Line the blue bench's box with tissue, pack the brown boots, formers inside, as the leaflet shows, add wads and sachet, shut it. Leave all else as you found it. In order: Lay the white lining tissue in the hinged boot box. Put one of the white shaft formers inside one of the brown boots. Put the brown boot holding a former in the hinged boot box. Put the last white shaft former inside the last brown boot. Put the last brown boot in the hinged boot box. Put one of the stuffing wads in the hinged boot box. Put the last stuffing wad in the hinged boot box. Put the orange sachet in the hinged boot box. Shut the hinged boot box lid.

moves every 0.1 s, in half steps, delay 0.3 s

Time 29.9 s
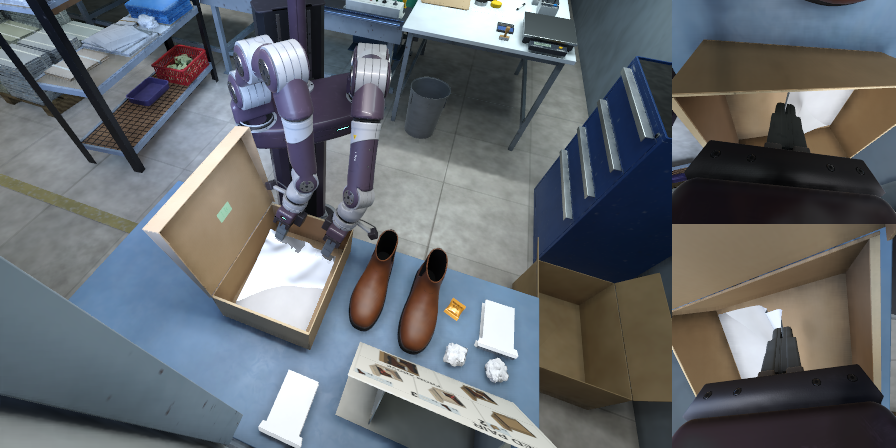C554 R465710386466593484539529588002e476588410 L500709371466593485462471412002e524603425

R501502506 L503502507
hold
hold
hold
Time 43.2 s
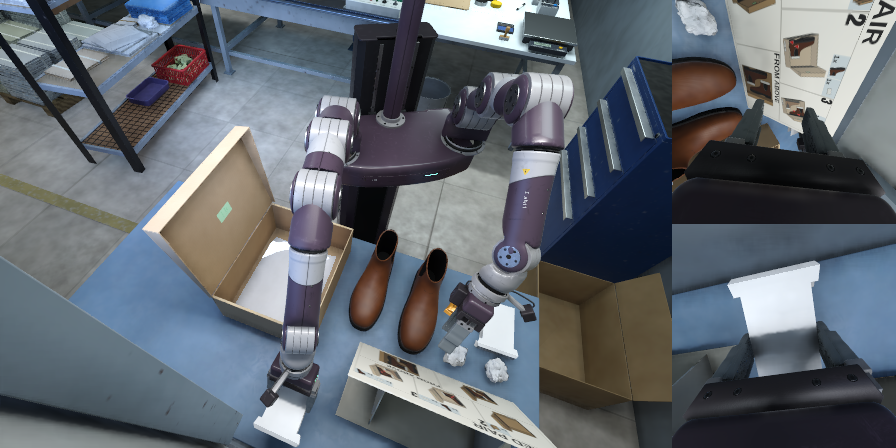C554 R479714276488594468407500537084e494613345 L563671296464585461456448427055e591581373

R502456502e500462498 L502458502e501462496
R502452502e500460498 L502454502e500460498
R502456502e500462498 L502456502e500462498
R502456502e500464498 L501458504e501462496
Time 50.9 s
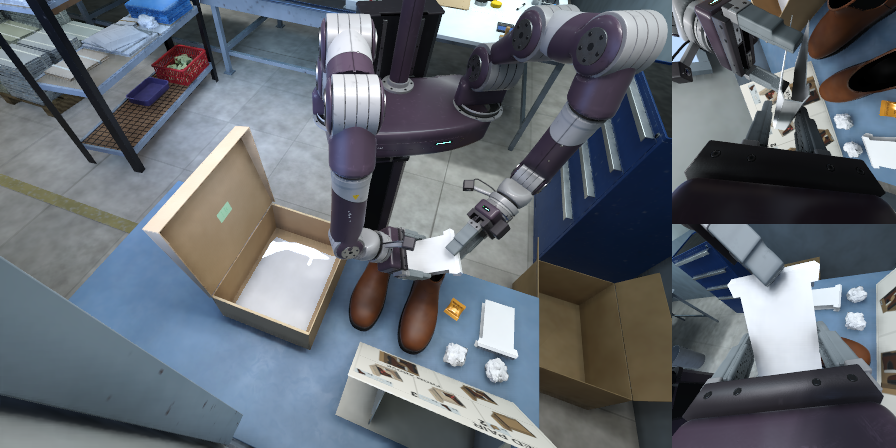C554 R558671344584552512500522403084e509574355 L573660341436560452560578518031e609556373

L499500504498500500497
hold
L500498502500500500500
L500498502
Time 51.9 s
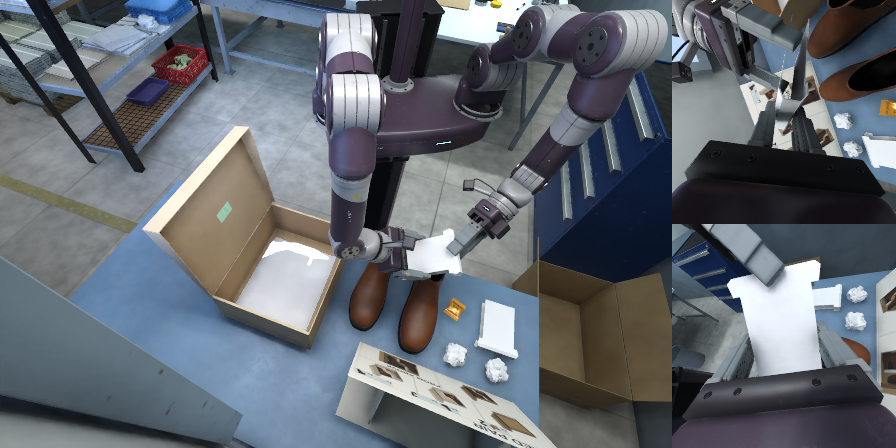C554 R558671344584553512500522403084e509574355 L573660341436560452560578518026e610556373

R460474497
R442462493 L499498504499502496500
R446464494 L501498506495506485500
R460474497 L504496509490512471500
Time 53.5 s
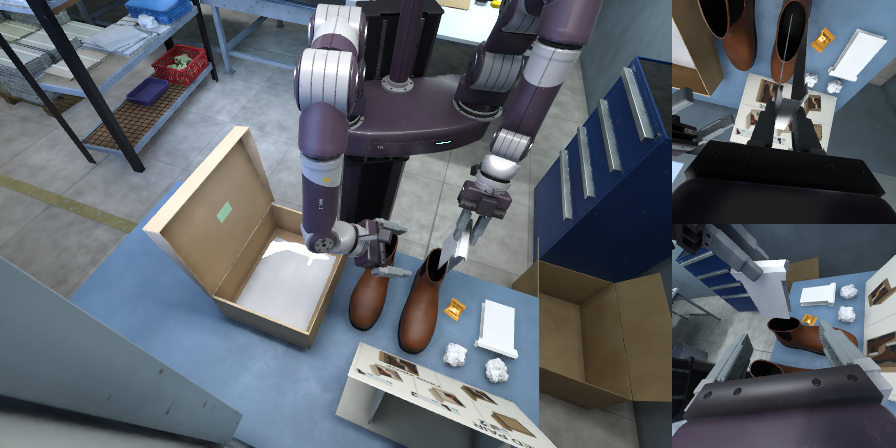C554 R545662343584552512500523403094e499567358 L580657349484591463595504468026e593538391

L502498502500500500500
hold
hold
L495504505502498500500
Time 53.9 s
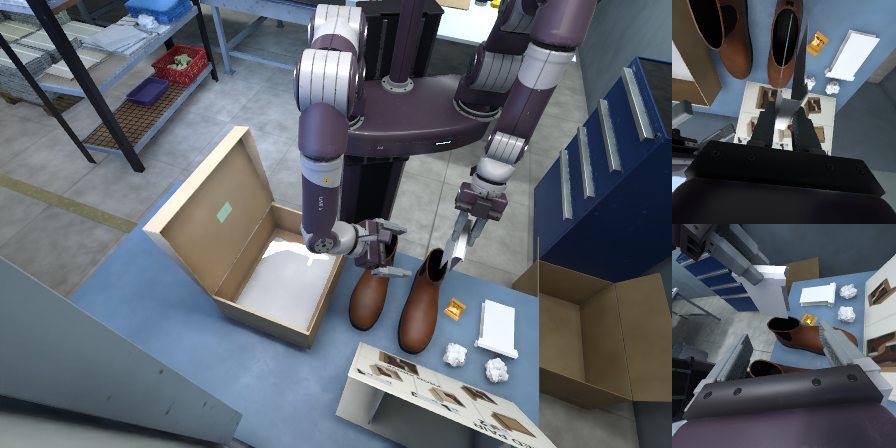C554 R545662343584552512500523403094e498567358 L579658349486593465593500464026e591539391

L490510508
L485516511500496502500
L484520509500496502500
L489524502500498502500
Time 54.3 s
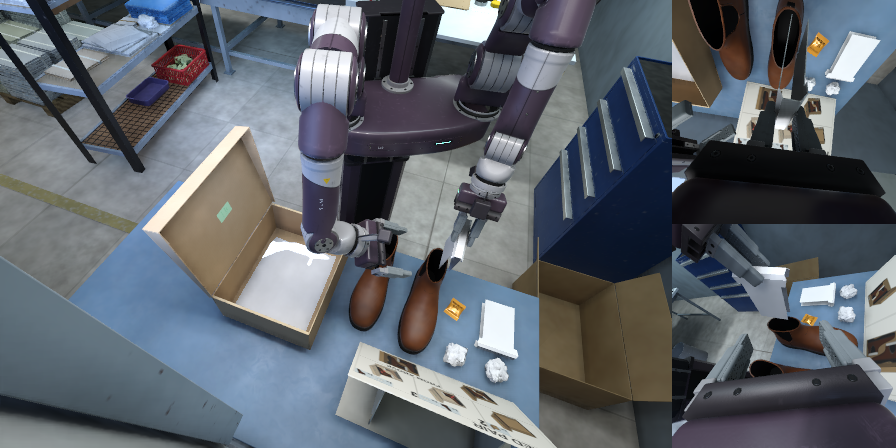C554 R545662343584552512500523403094e498567358 L578659349486593466594501465026e590540391

L495528497498500502500
L497522495493500505500
L500512500487500505500
L504502509483500504500
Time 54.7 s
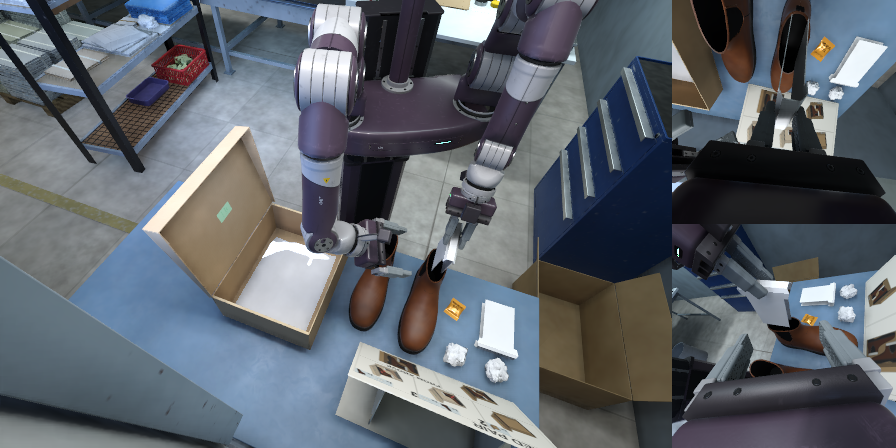C554 R545662343584552512500523403094e499567358 L576664350486593465594502467026e588543389

L506500518482500506500
L506502518484500507500
L505504513489500504500
L504504511491500502500
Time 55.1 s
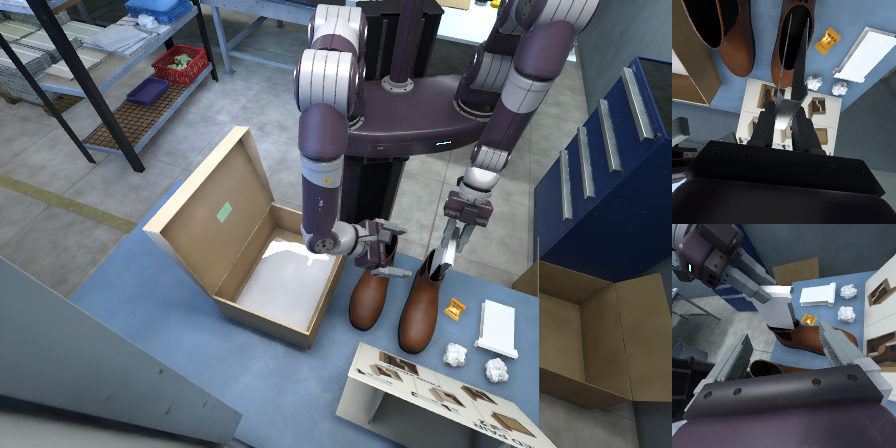C554 R545662343584552512500523403094e498567358 L576667350482587455594502467026e588548386

L502502509493500503500
hold
hold
hold
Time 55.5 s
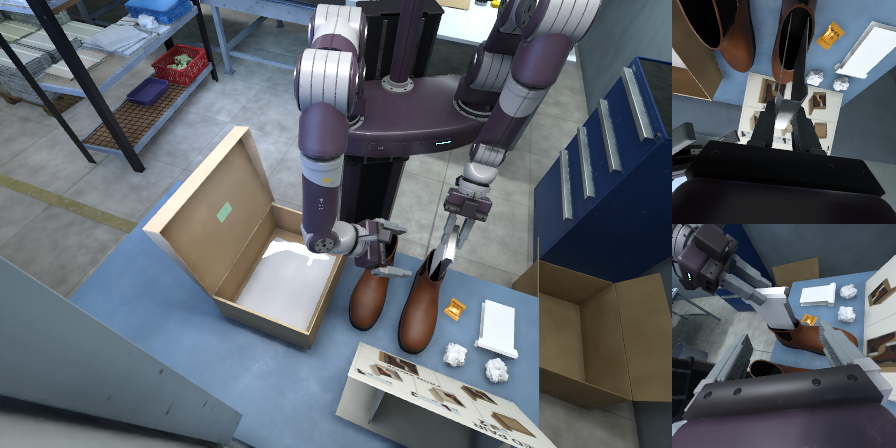C554 R545662343584552512500523403094e498567358 L577668352480584449594502466026e589550386

L501506504
L501516504
L503532507498500502500
L502546509
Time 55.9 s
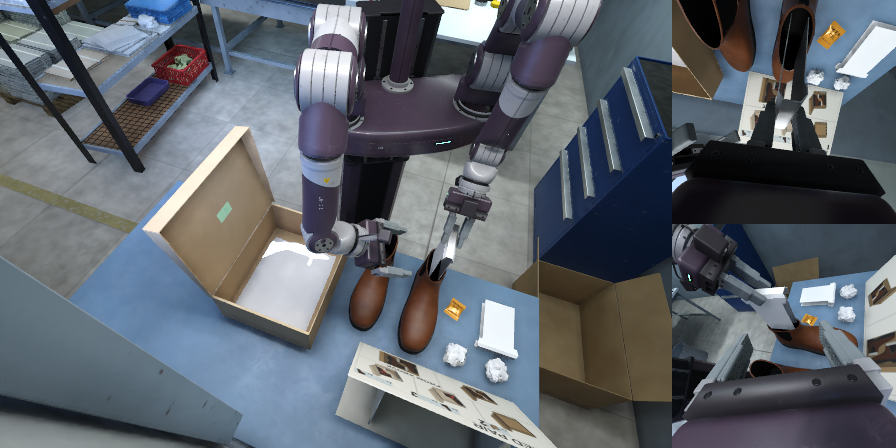C554 R545662343584552512500523403094e498567358 L577668353480583448594502466026e589552385

L502554509496500501500
L504556509496500501500
L504556509498500502500
L502554509498500502500
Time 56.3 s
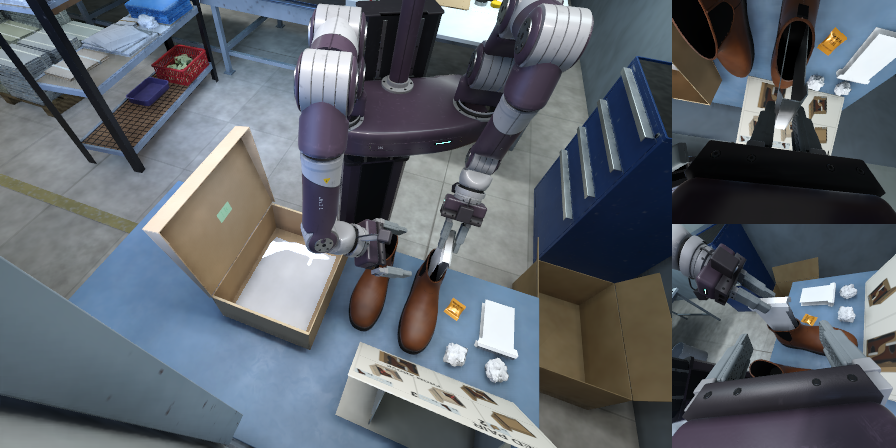C554 R545662343584553512500523403094e499567358 L577678354479582447594502466026e588562379

L502548509
L503538507
L501524504
L501514504500500500540
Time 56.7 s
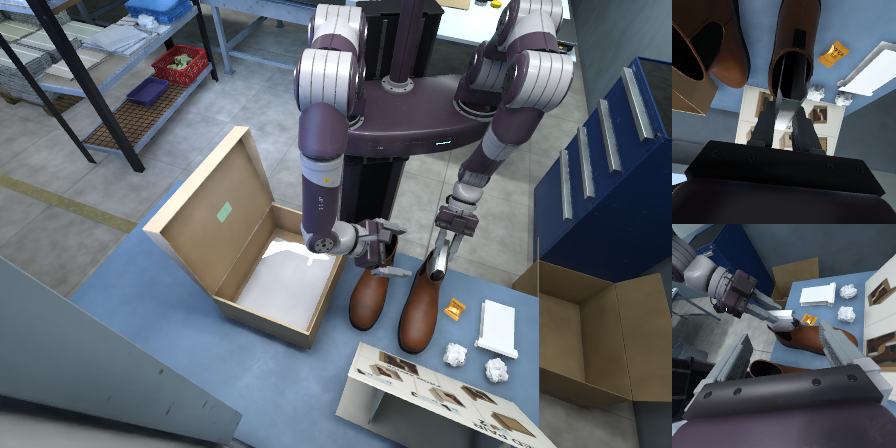C554 R545662343584553512500523403094e499567358 L577690355479581446594502466026e587576374

L501504504500500500540
L501500504500500500540
L502498502500500500519
hold
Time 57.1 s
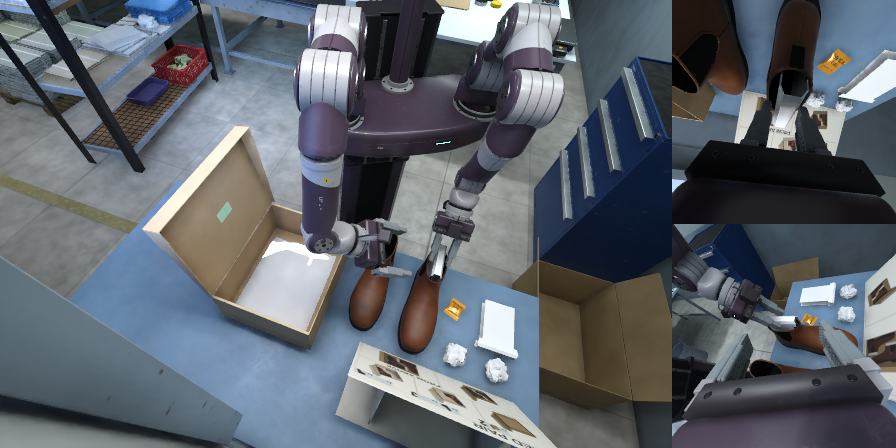C554 R545662343584552512500523403094e498567358 L577694355478581445594502466065e587580373

hold
L500500502
L499508504
L499520504
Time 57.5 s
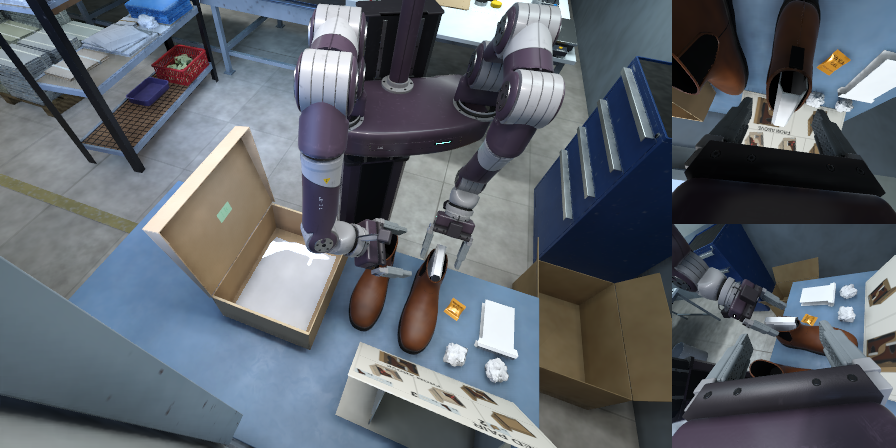C554 R545662343584552512500523403094e499567358 L578694355479581445594502466084e587580373

L501538504498500498500
L501550504
L501542504498500498500
L501526506
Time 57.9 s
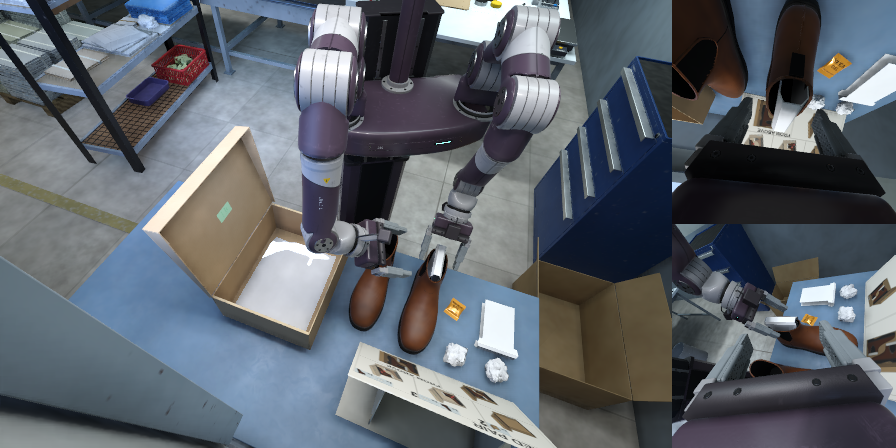C554 R545662343584552512500523403094e499567358 L577698355479581445594502466084e587583373

L499512504
hold
hold
L502498502500500500460
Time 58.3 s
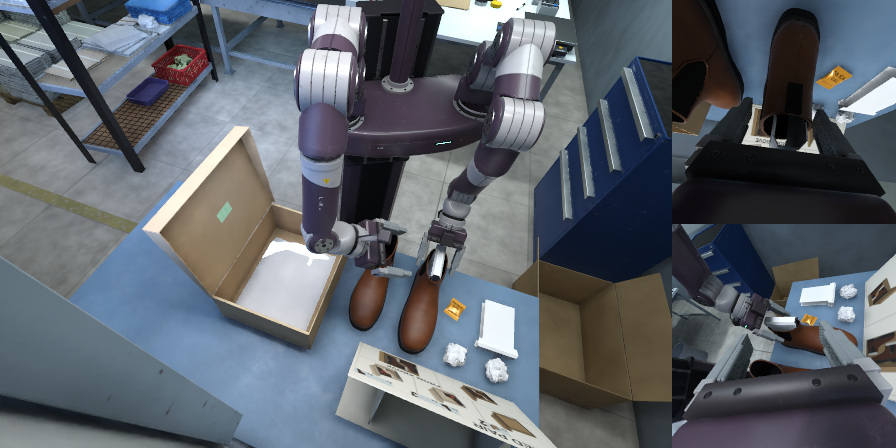C554 R545662343584552512500523403094e499567358 L577706356480581445594500466084e585592372

L502498502500500500460
L502498502500500500460
L500498502500500500460
L500498502498500500490
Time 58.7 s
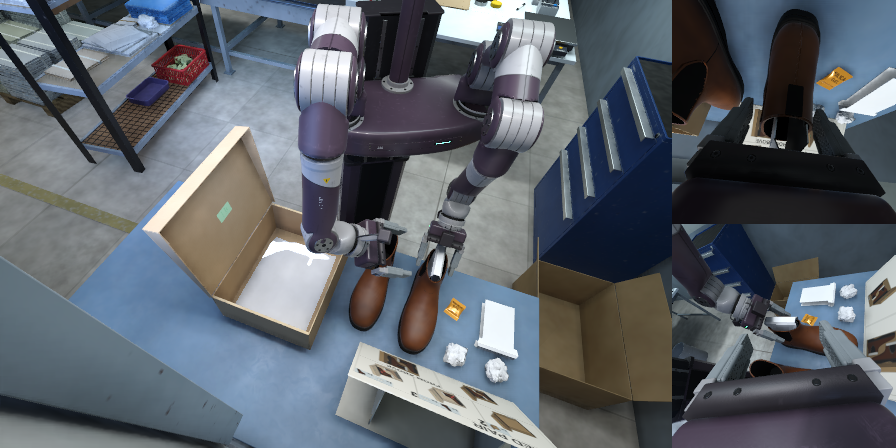C554 R545662343584552512500523403094e498567358 L577706356480581445594500466060e585593372

L500498502498500500490
L500498502500500500490
hold
hold
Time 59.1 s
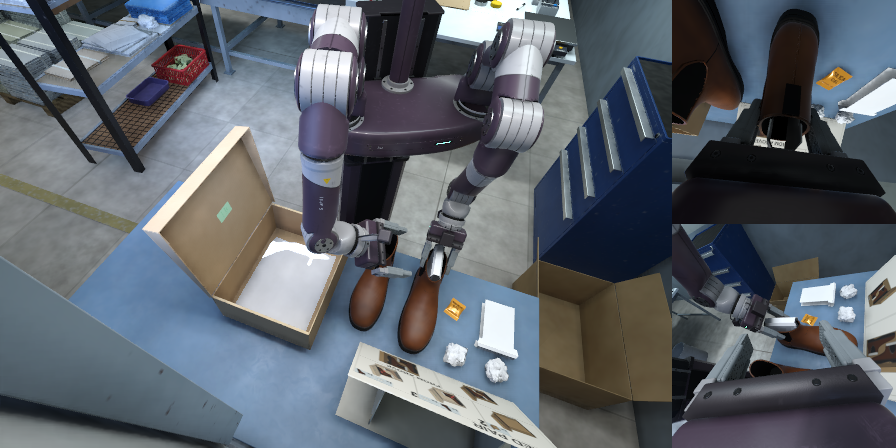C554 R545662343584552512500523403094e499567358 L577706356480581445594500466061e585593372

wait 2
L500494500
L500488500
L498474500502500498500
L497456495505500497500
L495438485511500496500
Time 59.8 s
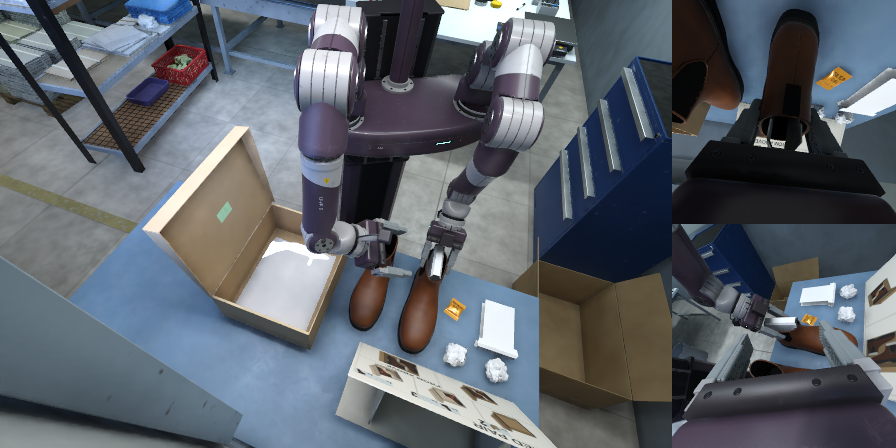C554 R545662343584552512500523403094e499567358 L577706356480582446594500466061e585592372

L494428480515500495500
R500498502 L493422478518502494500
R500498500500500502500 L492422480518504492500
R496496489499504504500 L494426482514510491500
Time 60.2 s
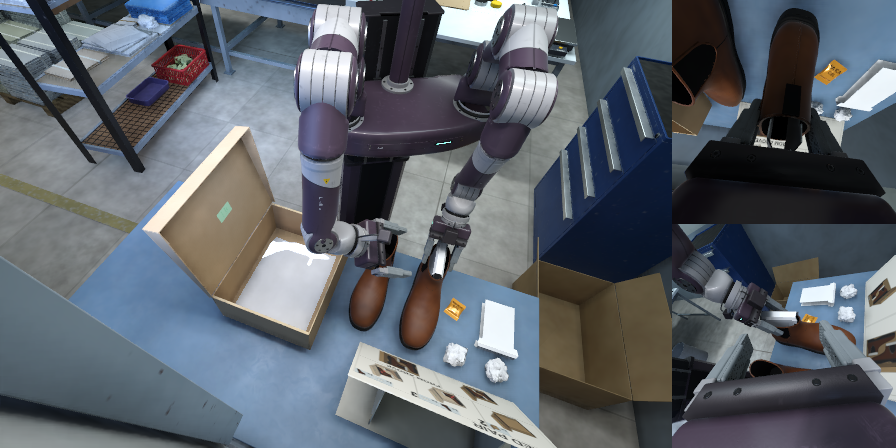C554 R545662343584552512500523403094e498567358 L576694354485589457594500467061e584574374

R491492477499508504500 L497434487510520494500
R485490464501514506500 L502448492501530494500
R482488453500518510500 L506456493496538491500
R479486446498518510500 L506458493492544492500
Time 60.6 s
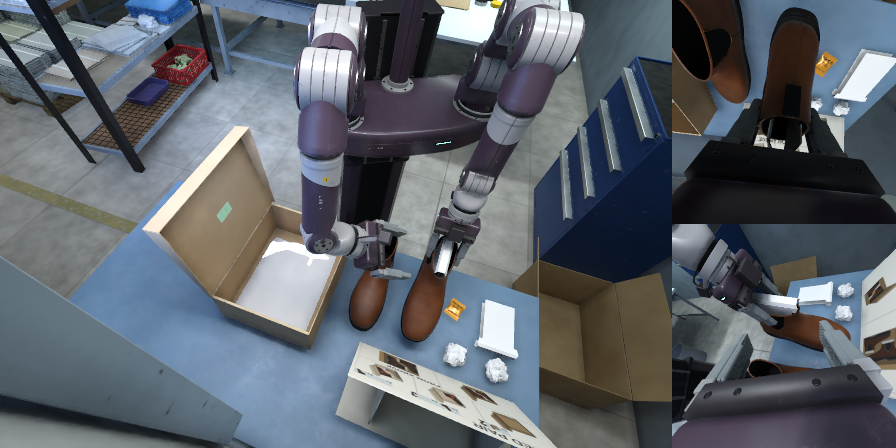C554 R544662341584554511498522403094e498566358 L575680351489595472592499460061e584559378

R477486446498518510500 L508460492489544494500
R477486448500520510500 L507462487487544493500
R477484448500520508500 L505458487485542493500
R475484447498520508500 L503456486482542496500
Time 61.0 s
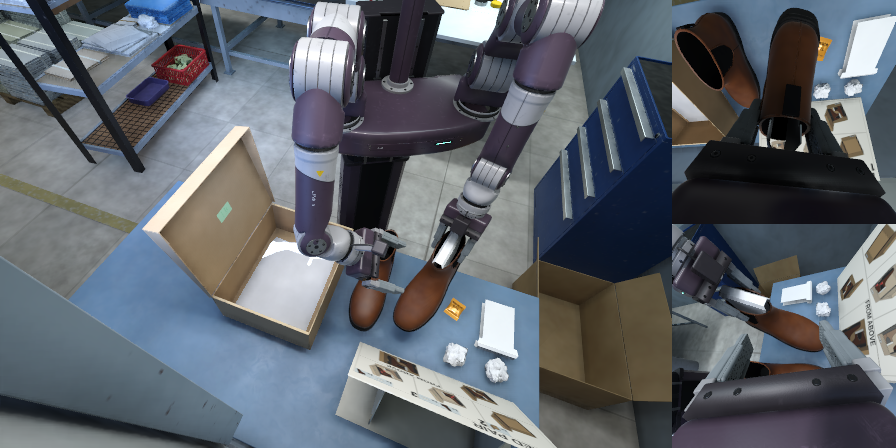C554 R539660330581559500484522404094e497563359 L576672350485596475575494434061e587550381

R477484448498520510500 L501458486482542496500
R475482445498522510500 L501458486482542496500
R475480445498522508500 L500456484480542496500
R473482447498522508500 L500454484480540498500
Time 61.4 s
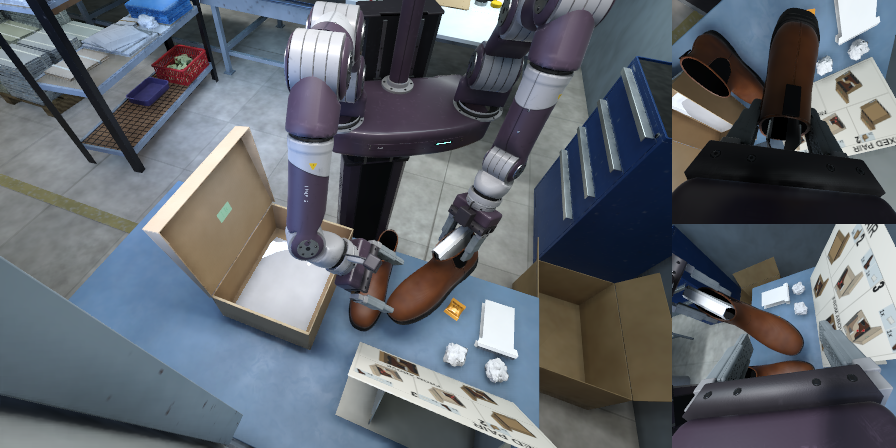C554 R533656316575565487466520408094e496560360 L576663347480594471544482412061e591543385

R471482445498522510500 L498452483478540497500
R471478445498524510500 L494448482478540499500
R471478445496524507500 L493446484480540500500
R471478446496524507500 L495448485480538500500
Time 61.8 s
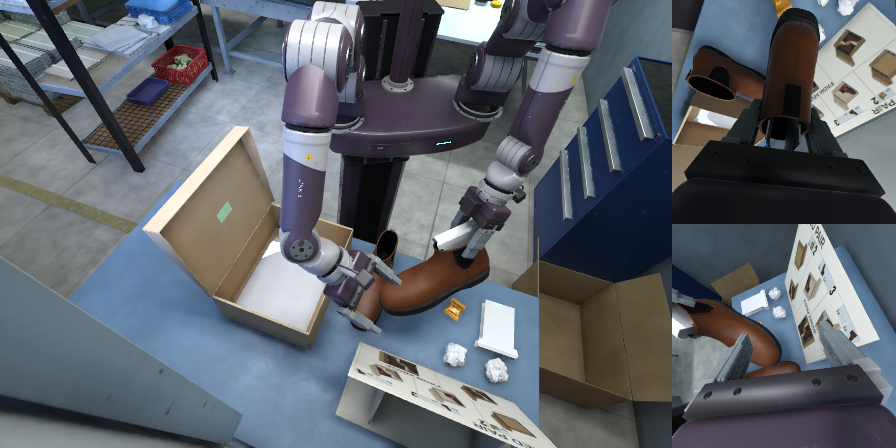C554 R527653305569568476452517414094e495558360 L576655344473591467517471406061e594539388

R473480453496520507500 L495454485482532500500
R482486469497514505500 L496466491486520499500
R491492486497508503500 L499480496492510500500
R497496495 L498486500
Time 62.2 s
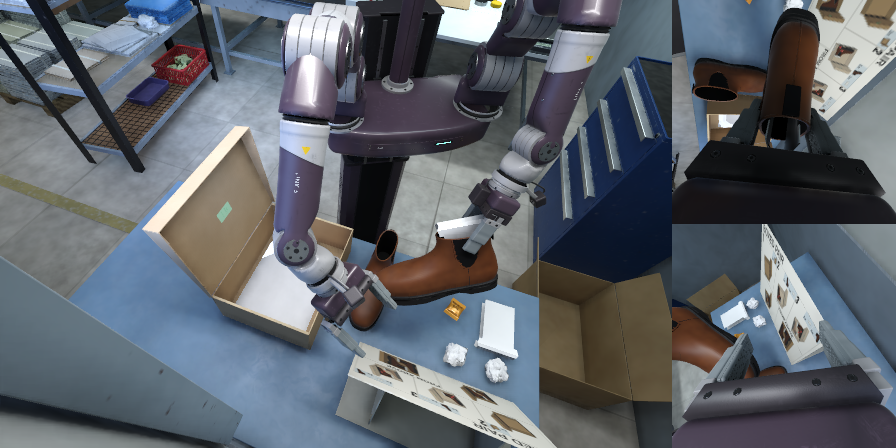C554 R520648291558572462436512424094e495556360 L574644340463586465485457411061e597534393

hold
hold
L502494502497500503500
hold
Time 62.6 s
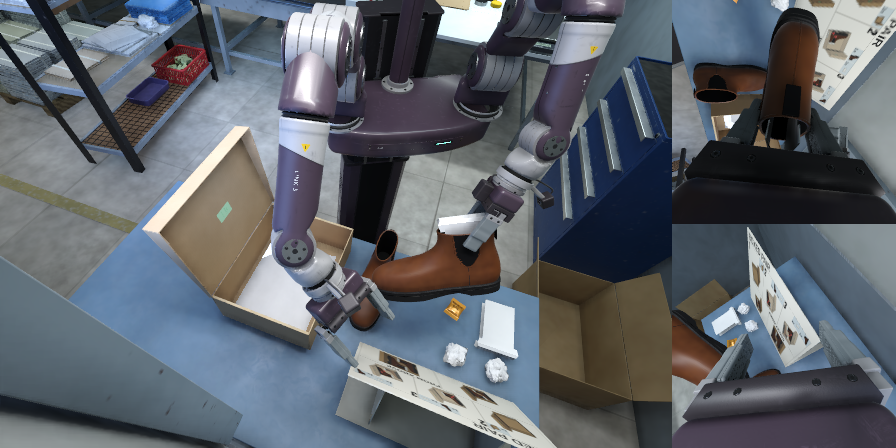C554 R518647289556572460433511426094e495556360 L574642339462586464480455413061e598533394

L502496502497500503500
hold
hold
B500501500
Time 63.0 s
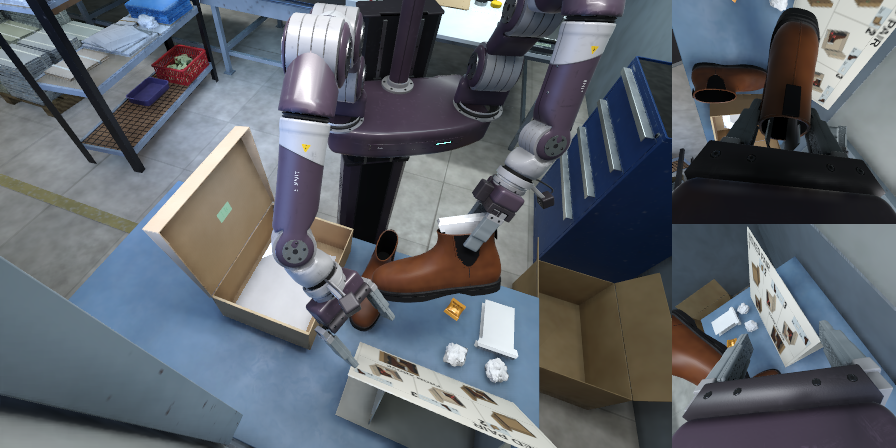C554 R519647289556572459433511426094e495556360 L574642339462585464480454413061e598533394

B495508500
B487520500
B480532500
B475540500
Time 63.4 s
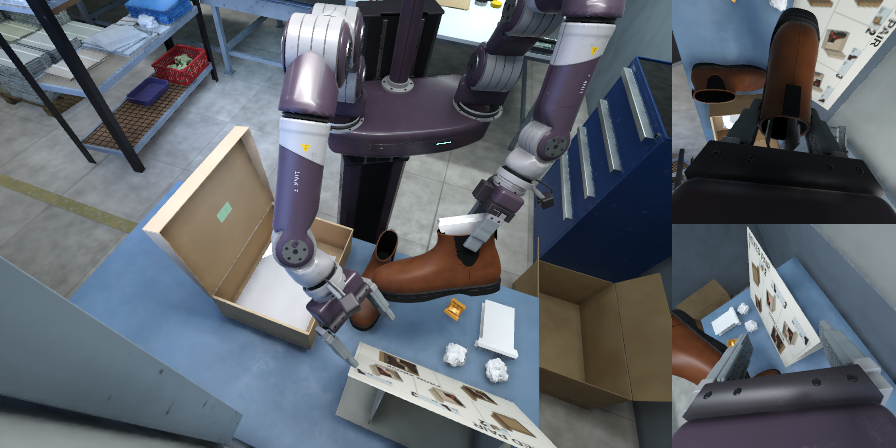C554 R519648289556572460433511426094e495556360 L574642339462585464480454413061e598533394

B472545500
B472543500
L495496497 B476537500
B484526501
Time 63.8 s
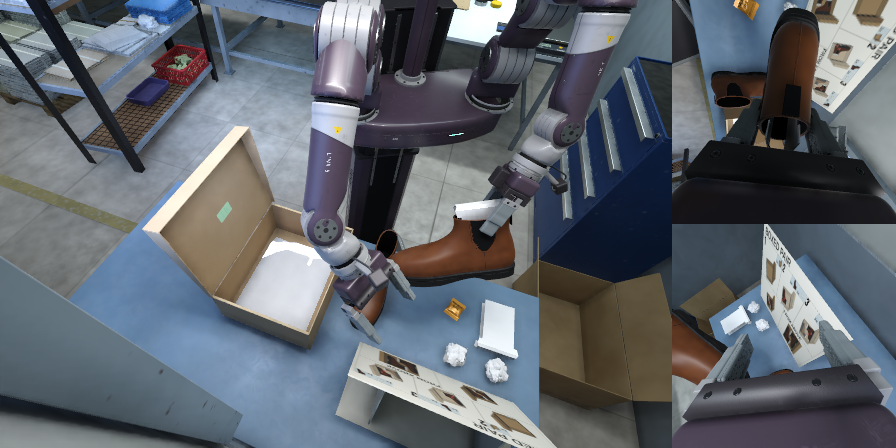C554 R532647301556572459433510426094e507556371 L588642351462585463481454413061e610533405

B492513500
hold
hold
hold
